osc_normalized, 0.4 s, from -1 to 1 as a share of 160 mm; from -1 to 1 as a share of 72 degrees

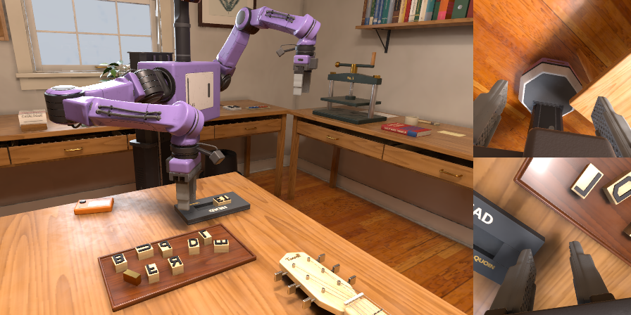R 393 -477 82, 0 1 -100, 25 -97 -1, 38. L 519 70 320, 0 0 -100, 0 -100 0, 94. Base. Camera 829 -1079 444, -42 85 -31, 89 45 2

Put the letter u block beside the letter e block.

[-0.054, -0.547, -0.039, -0.001, -0.002, -0.393, 0.19, 0.000, 0.000, 0.000, 0.000, 0.000, 0.000, -1.00, 0.000, 0.000, 0.000]
